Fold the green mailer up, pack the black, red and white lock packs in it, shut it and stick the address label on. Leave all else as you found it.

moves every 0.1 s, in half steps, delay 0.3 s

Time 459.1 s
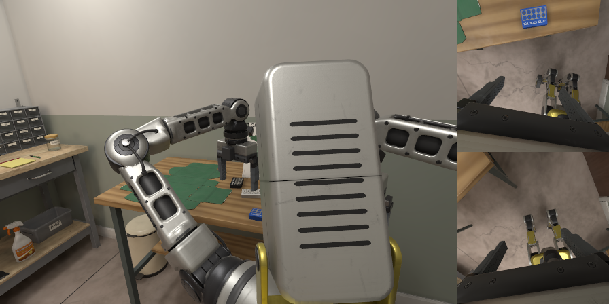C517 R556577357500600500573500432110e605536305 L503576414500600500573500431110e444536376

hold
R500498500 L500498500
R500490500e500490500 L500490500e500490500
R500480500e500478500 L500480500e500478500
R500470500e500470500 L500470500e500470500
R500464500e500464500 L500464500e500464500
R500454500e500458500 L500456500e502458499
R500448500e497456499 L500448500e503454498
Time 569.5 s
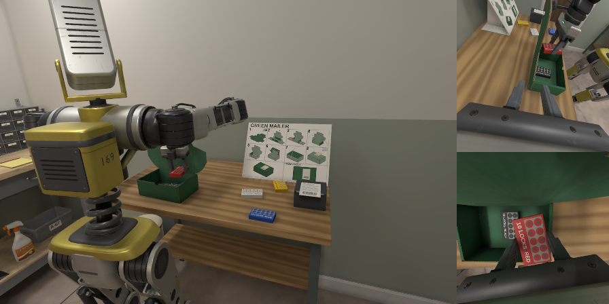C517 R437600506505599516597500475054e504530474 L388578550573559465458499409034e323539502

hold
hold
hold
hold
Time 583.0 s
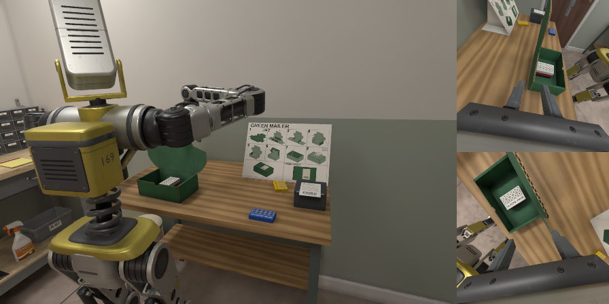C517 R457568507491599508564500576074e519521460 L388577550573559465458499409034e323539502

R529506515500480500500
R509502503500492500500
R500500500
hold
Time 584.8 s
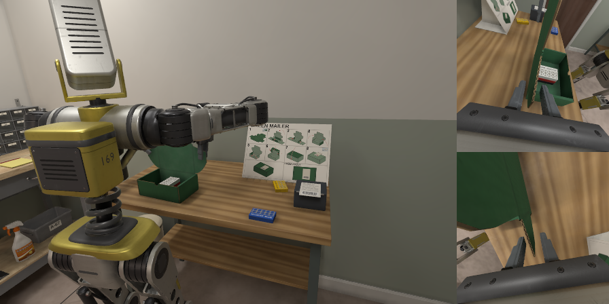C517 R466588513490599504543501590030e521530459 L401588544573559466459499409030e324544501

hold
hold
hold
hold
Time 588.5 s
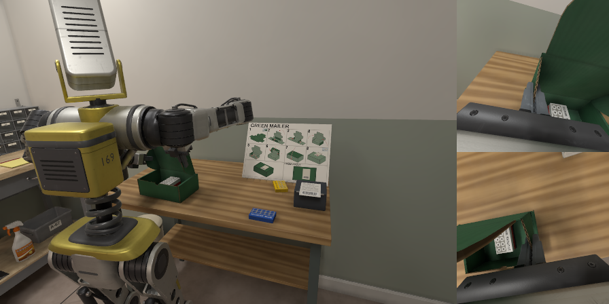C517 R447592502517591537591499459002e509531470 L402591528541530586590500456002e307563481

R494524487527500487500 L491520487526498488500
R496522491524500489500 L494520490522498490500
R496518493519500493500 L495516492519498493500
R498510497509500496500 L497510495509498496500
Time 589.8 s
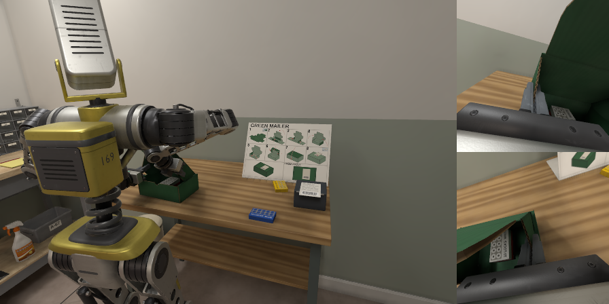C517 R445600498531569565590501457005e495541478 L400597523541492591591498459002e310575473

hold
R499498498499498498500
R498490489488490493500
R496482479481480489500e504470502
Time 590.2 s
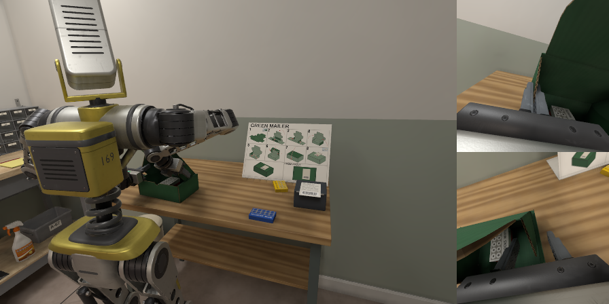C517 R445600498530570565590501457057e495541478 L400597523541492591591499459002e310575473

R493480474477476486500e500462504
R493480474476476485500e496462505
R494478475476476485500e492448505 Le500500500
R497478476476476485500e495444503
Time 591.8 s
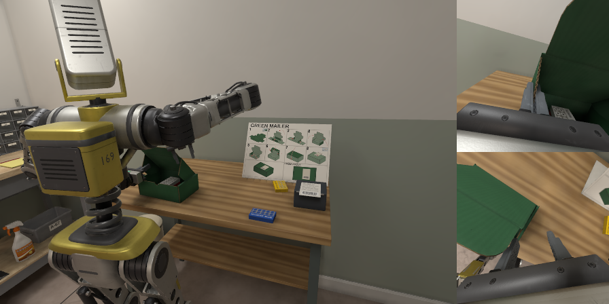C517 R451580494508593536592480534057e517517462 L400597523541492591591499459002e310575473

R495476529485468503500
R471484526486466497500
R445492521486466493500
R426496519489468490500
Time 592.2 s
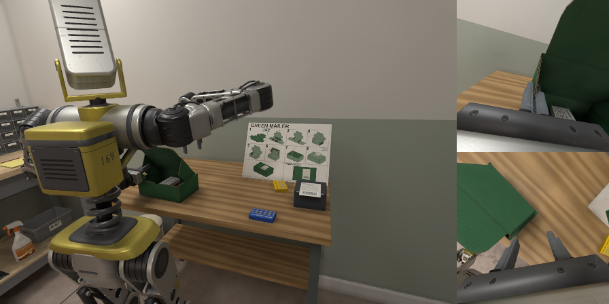C517 R458573501493597523582492556057e524517453 L400597523541492591591499459002e310575473

R418500517488468489500e418486569
R415500516488466489500e412486563
R415498516489466490500
R423500514490470492500
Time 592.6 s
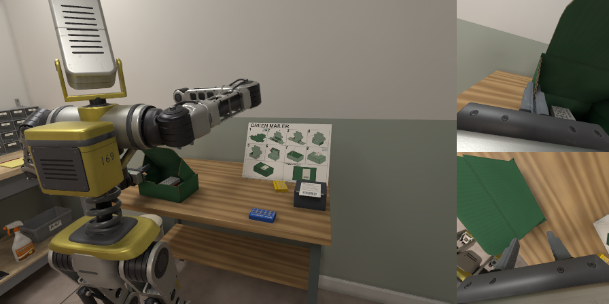C517 R449571506492599512567496574057e514515465 L400597523541492591591499459002e310575473

R455500508494484494500
hold
R501500502501500502500
hold
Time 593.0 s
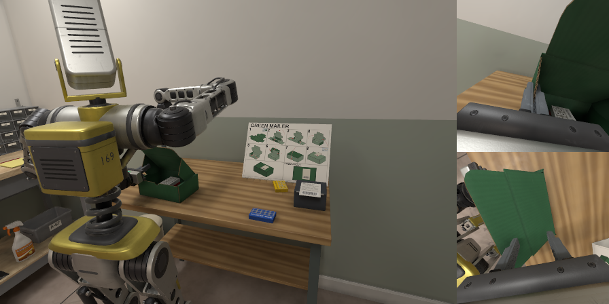C517 R431571509499600502546499589057e494513477 L400597523541492591591499459002e310575473

hold
hold
hold
R495518484
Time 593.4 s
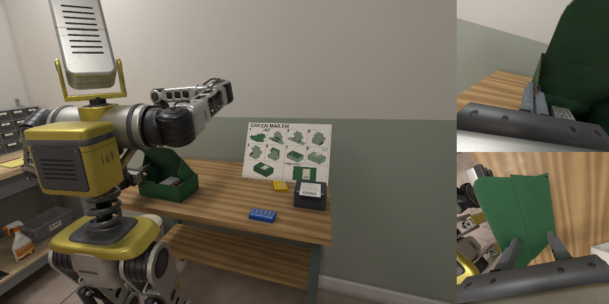C517 R427571510500600500542500591057e492514478 L400597523541492591591499459002e310575473

R488538470
R486548466
R486554471
R492556484497498499500e494520506
R502552499496498500500
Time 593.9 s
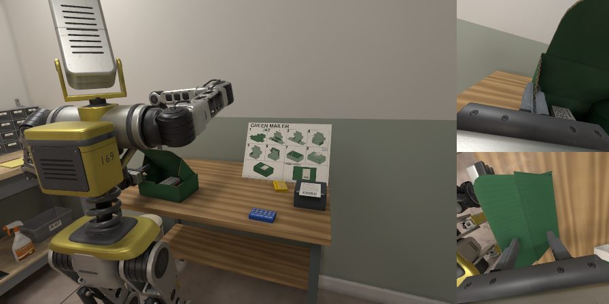C517 R426574507499600500543500590057e492515479 L399597523541492591591499459002e310575473

R508548512496500500500
R510542520496500500500
R509528518498500501500
R505512508
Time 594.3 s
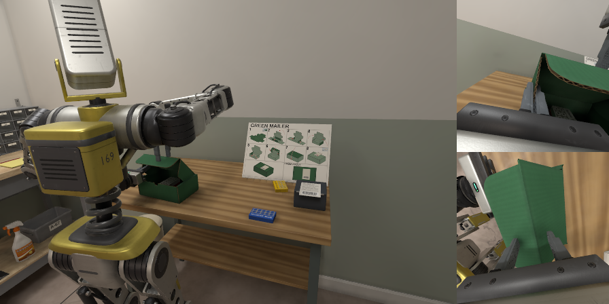C517 R424584504499600499542501591057e492519480 L399597523542491591591498458002e310575473

R500498493503500498497
R494482483507500496496
R491468479508500495509
R493464481507500496500
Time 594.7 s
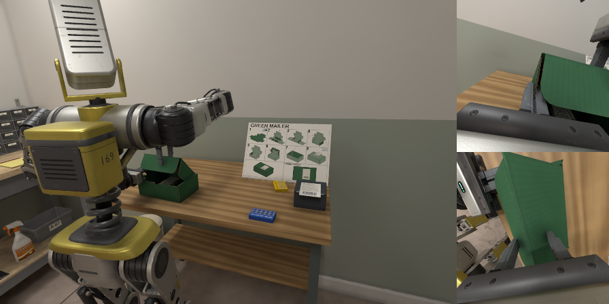C517 R425589507498600497542504591057e492523480 L399597523541492591591499459002e310575473

R496476491
hold
hold
hold
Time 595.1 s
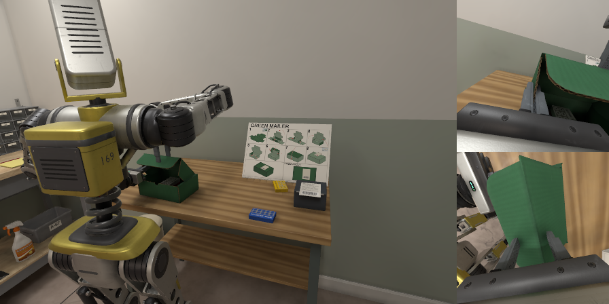C517 R424583503501600503543497590056e491518480 L399597523541493591591498459002e310575473

hold
L500500500500500500538
hold
hold
hold
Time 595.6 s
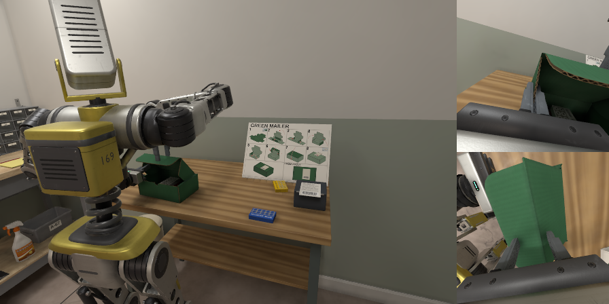C517 R424582503502600503543497590056e491518479 L399597523541493591591499459002e310575473

L489506486493504500500
L470518460483514499500
L458522449476522499500
L458520460471524499500
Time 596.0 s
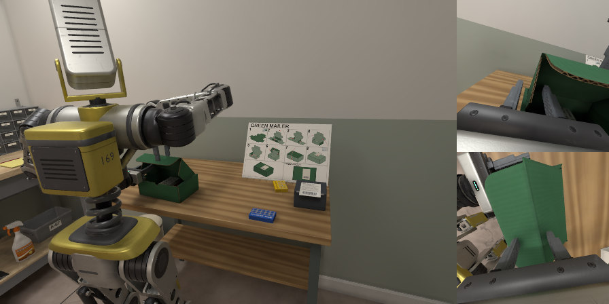C517 R424582503502600503543497590056e491518479 L399597523541493591591499459040e310575473

L465512489469520503500
L468506521469512511500
L471500544468508516500
L474496559468508516500
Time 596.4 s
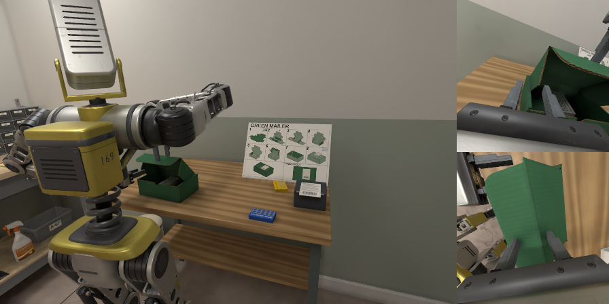C517 R424582503502600503543497590056e491518479 L392601514553508584584490447040e298564468

L479494563469508515500
L480494558471508514500e496448519
L484496553473508513500
L491498549472506511500
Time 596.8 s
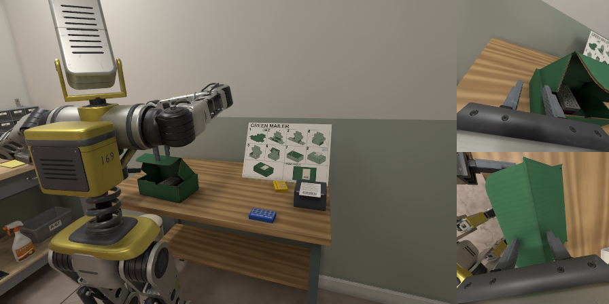C517 R424582503502600503543497590056e491518479 L385601523558533575581485444040e291550467

L500500545472506511500
L511504543472506508500
L524510537470508505500
L529510531469508503500
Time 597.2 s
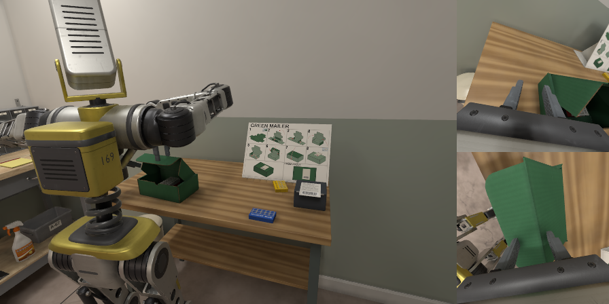C517 R424582503502600503543497590056e491518479 L382600535558553562580480443040e292541472

L529508527473506503500
L527508520479504501500
L527510516482502502500e550468541
L530512521479502504500e543494534
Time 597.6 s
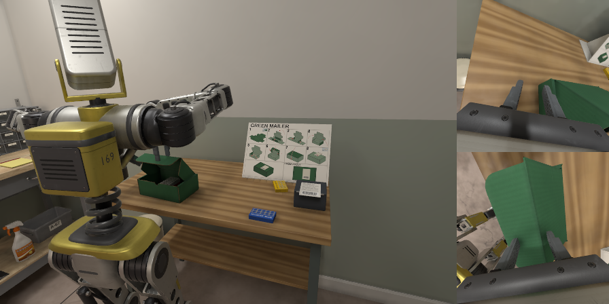C517 R424582503502600503543497590056e491518479 L386602543558568545577472443040e300530485

L541514526473506503500
L549516525468508502500
L552518521465508501500
L553518516464510499500
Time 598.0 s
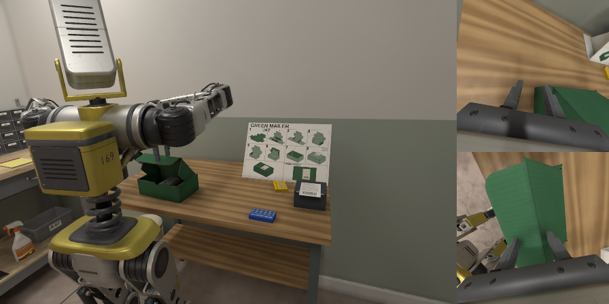C517 R424582503502600503543497590056e491518479 L393604548557575533577465446040e312524495

L550522501463510498500
L548524486465508497500
L543526470467508493500
L540528458466508491500
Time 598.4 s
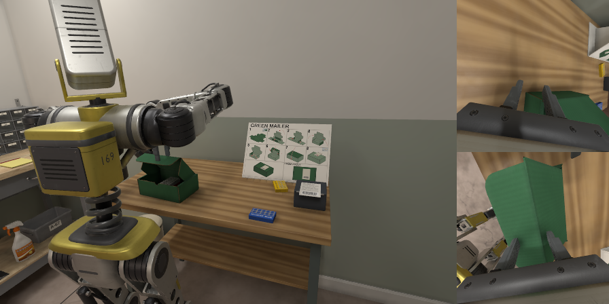C517 R424582503502600503543497590056e491518479 L404608553558581509574452452040e324534502

L537532450466508491500
L534528452469508492500
L519516471481504493500
hold
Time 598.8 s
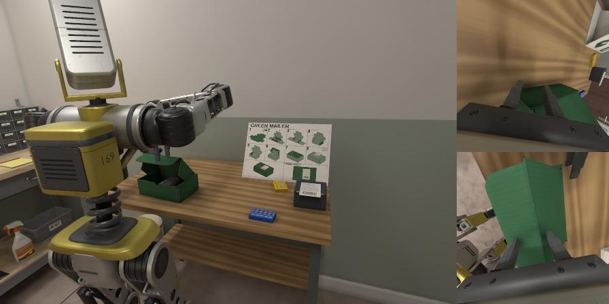C517 R424582503502600503543497590056e491518479 L413614547562577483568437462040e336543506

L497500499500500500500
hold
hold
hold
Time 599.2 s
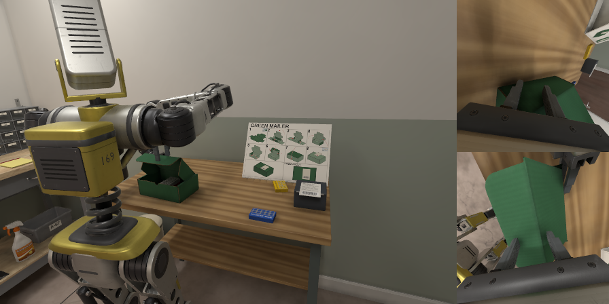C517 R424582503502600503543497590056e491518479 L418617540564570470563429470040e341549505

hold
R501528502
R503554505502502499500e496522505
R506554510503502498500e498520504
R507538515508500497500e495512503
R508530516511500495500
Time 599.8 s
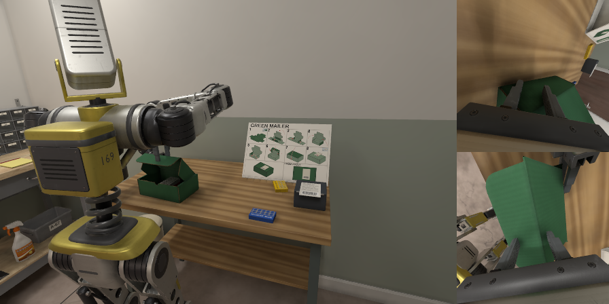C517 R424584503501600503543497590056e491519480 L418617540564570470564429470040e341549505

R508526516515500493500
R505528508520500490500
R500528500527502487500
R498526497527502487500
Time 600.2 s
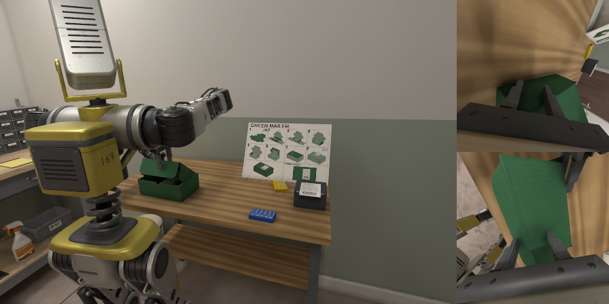C517 R425592505504600507543492590056e491522480 L418617540564570470564429470040e341549505

R498522497524500489500
R499520498520500490500
R498518497515500490500
R495512489500500500500
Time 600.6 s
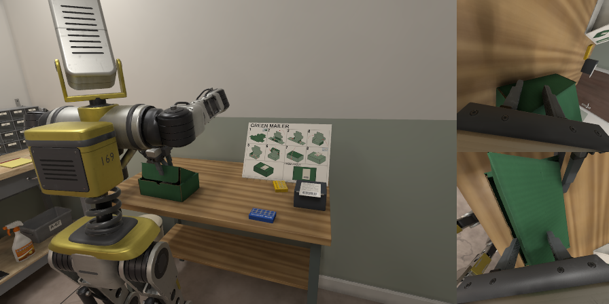C517 R425598505511597524542474587056e487522482 L418617540564570470564429470040e341549505

R490506480484500508500
R488506474476500511500
R488506474475500513500
R489510479474500515500
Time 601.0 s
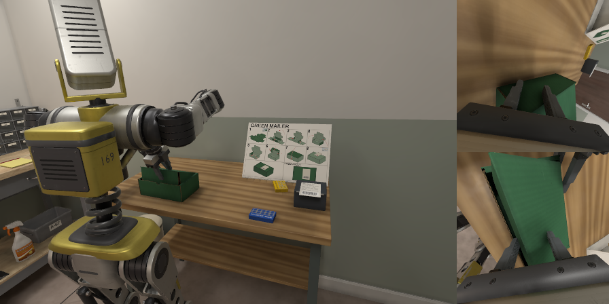C517 R424601503515593532540464584057e483522483 L418617540564570470564429470040e341549505

R492514484473500513500e512518497 L501500502
R495518489474500512500
R498522497479500511500
R502528503487500506500
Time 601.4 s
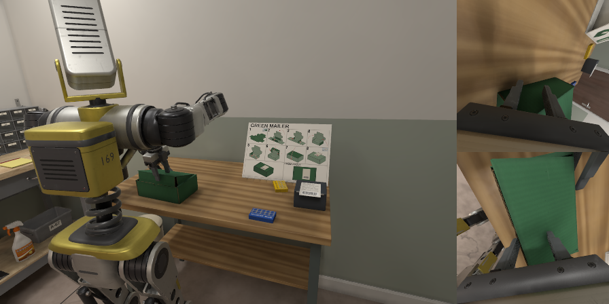C517 R422602499507599515543483589056e487526482 L418617540564570470564429470040e341549505

R504532507
R503522505
hold
hold
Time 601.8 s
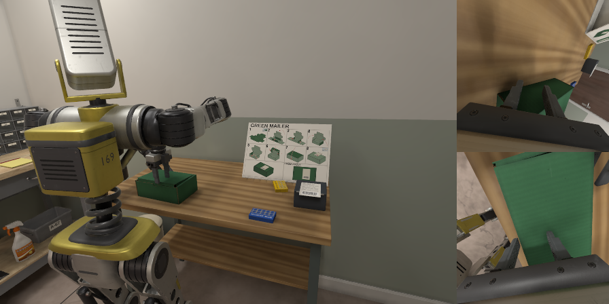C517 R421606498500600501543499590056e489530482 L418617540564570470564429470040e341549505

R515474502502500499495 L500502500500500500460
R533442500506500498500 L500500500
R563452498514500496500
R591486494516500492500e572470464
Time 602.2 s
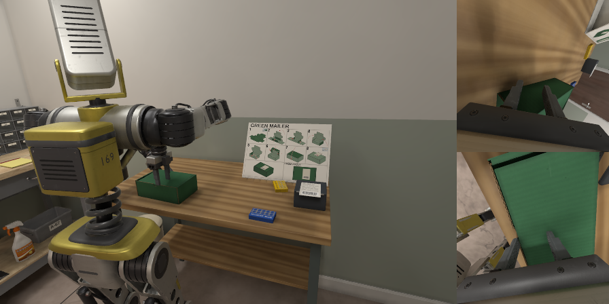C517 R422608498500600500543500590056e489531482 L418617540564570470564429470040e341549505

R604504492518498491500e573478455
R603508493519498493500e578486448 L502498503
R604508492518498491500e578490440 L504478517
R604506492518498491500 L510456527501500502500
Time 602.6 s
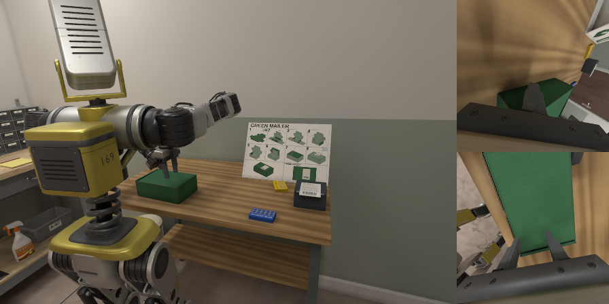C517 R435600498503600508543491590051e500525476 L418617540564570470564429470000e341549505

R603508491518498491500 L510446512503500508500e500474507
R604506492520500490500 L510442489505500511500
R603506493521500491500 L509444473507500515500
R602506492519498493500 L506446465507502515500
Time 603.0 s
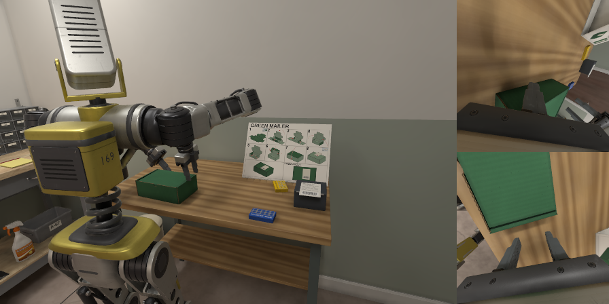C517 R458602496509597523540476588051e517522463 L419613543564571470564429470000e343547506

R603506491518498491500e554526387 L499452458505502511500
R602506492518498491500e543534382 L490460452503500508500
R602506492519498493500e530530381 L482470445502500503500
R604504492521500491500e517520382 L477480446
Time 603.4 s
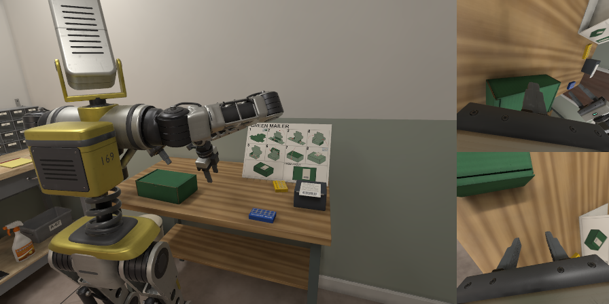C517 R481603494514592537538460584051e532525442 L421600538556578473571438466000e338537507

R603504486520500490500e506518384 L484490468
R599504477521498491500 L495496489
R594500461521498491500
R587496447519500493500e476500378
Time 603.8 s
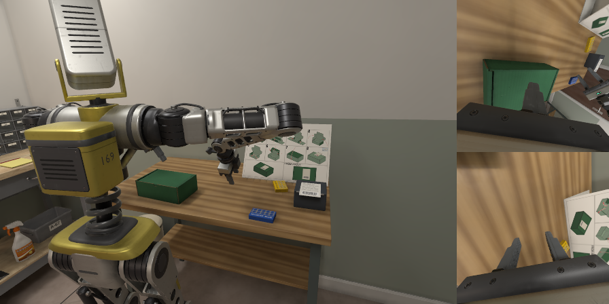C517 R504604493519584550534446577051e538531416 L417593527553581475573441465000e329530504

R579494438519500493500
R576494433518498491500
R573492432518498491500
R573492432519500493500
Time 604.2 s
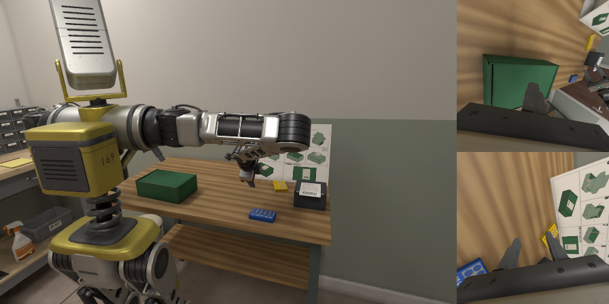C517 R524604485524575562529433569051e535533389 L417593526553581475573441465000e328530504

R574492431519500493500
R573492432519498493500
R572492430519498493500
R572492430519498493500
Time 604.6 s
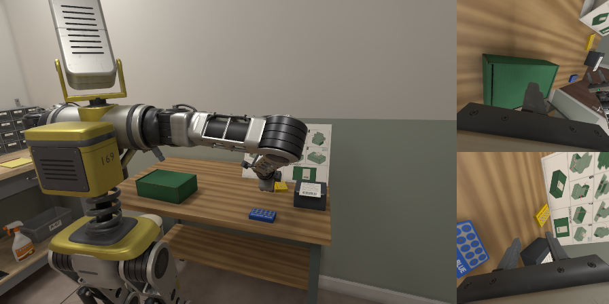C517 R541603470528563572524423559051e525531368 L417593526553581474573441465000e328530504

R572492430521498491500
R568492435519498493500e469528477
R541496460511500495500e487512491
Re496504498
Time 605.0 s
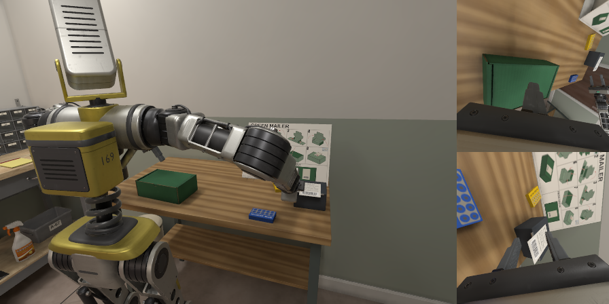C517 R555601456530552580519415549051e513534355 L417593526553581474573441465000e328530504

R500500500
hold
hold
hold
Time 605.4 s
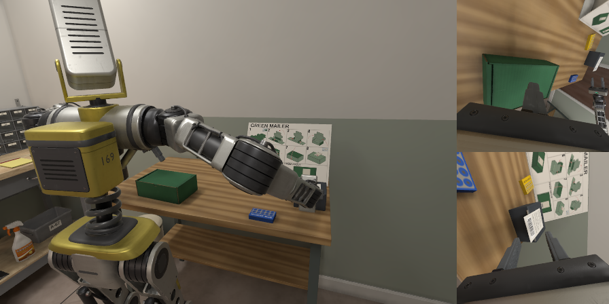C517 R566600445531542585514409540051e509538352 L417593526553581474573441465000e328530504

hold
R509508518
R517518534
R520522542
R518522539
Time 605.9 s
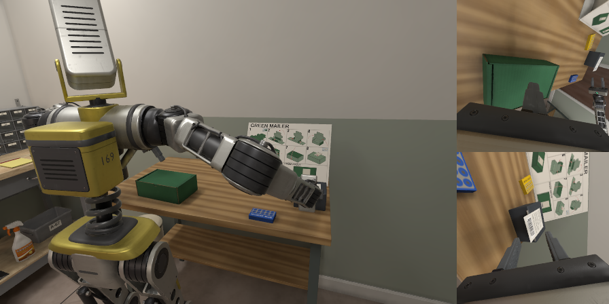C517 R566600445531542585515409540051e509538352 L417593526553581475573441465000e328530504

R516520540
R512518537
R508510523
hold
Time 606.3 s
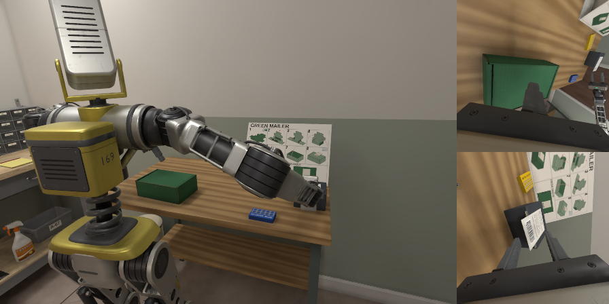C517 R571605454531542585515409539051e514543358 L417593526553581475573441465000e328530504

hold
hold
hold
R500500500500500500460
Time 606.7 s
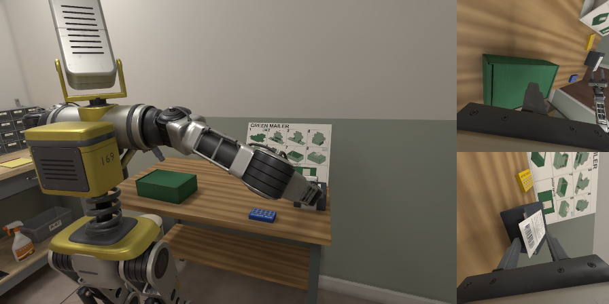C517 R572607458531542585514409540051e518546362 L417593526553581475573441465000e328530504

R500500500500500500460
R500500500500500500468
hold
hold
hold
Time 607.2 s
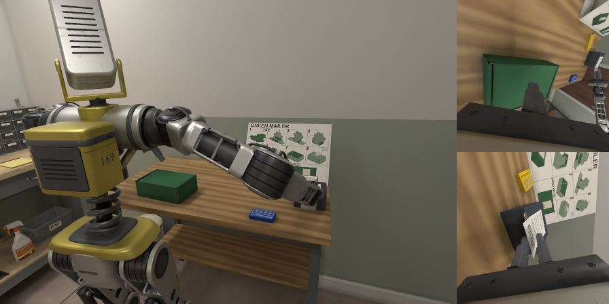C517 R572607458531542585515409540011e518546362 L417593526553581475573441465000e328530504

hold
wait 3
R501480502
R504438507
R503408519
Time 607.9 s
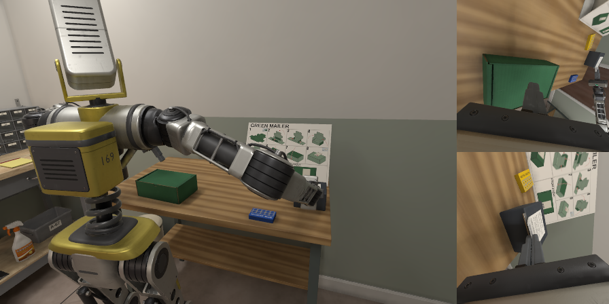C517 R572606458531542585514409539000e517546362 L417593526553581474573441465000e328530504

R496406534498500501500
R480426553494500502500
R456458569491500504500
R442480576489500505500
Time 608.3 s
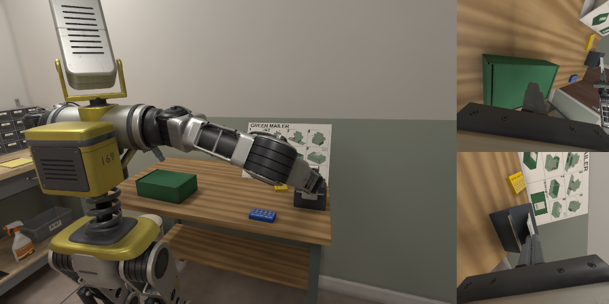C517 R573595460531542585515409540000e519537361 L417593526553581474573441465000e328530504

R438486578487502506500
R433490576486502504500
R428494573488500503500
R423496566491500504500
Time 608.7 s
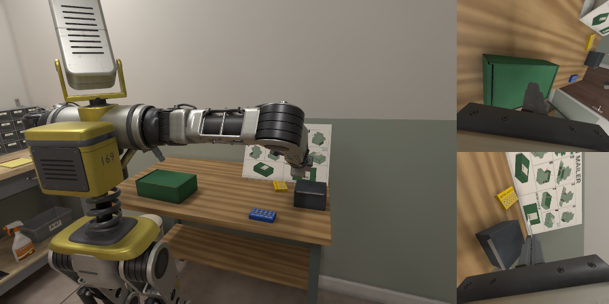C517 R564584474530549582517413546000e525523369 L417593526553581475573441465000e328530504

R417498560
R414500555500502500500
R412500552
R411500550
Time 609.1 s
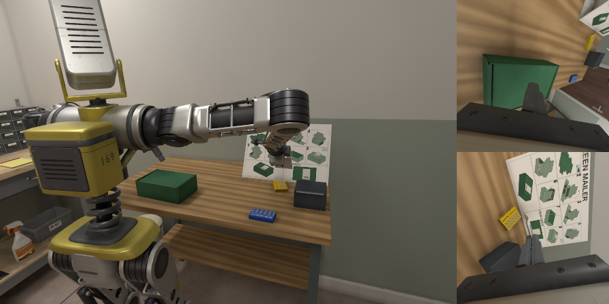C517 R548583489529557577520418553000e532519382 L417593526553581475573441465000e328530504

R410502548500502500500
R410504548
R410504548
R410502548e494550601
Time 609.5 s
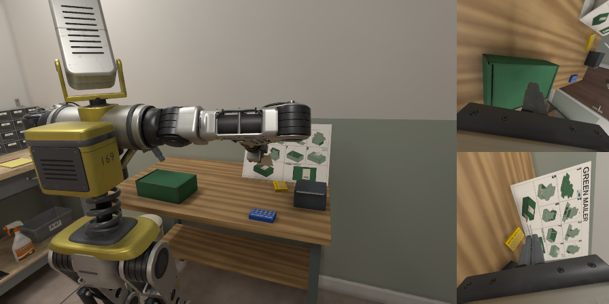C517 R529583501530557576521418553000e537529395 L417593526553581475573441465000e328530504

R410502548500502500500
R409502544
R407504536
R404502524502502499500
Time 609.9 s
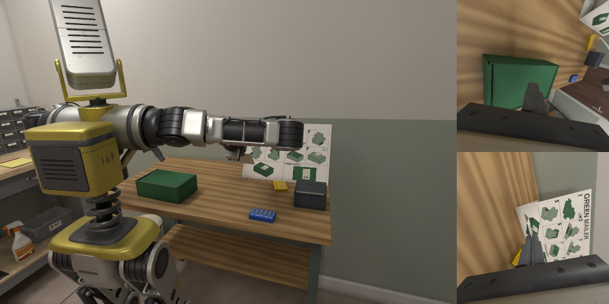C517 R509583512531557576522418553000e538540415 L417593526553581475573441465000e328530504

R401504509503502498500e450540589
R400504493507502496500e445540581
R401502478507500496500e439542572
R402504470507500496500e433542567
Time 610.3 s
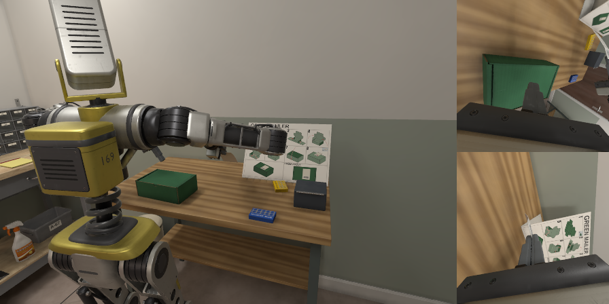C517 R488584520532557576523418552000e531551437 L417593526553581475573441465000e328530504

R403502472508502497500
R418502476506502498500
R447502484503500498500
R467502490
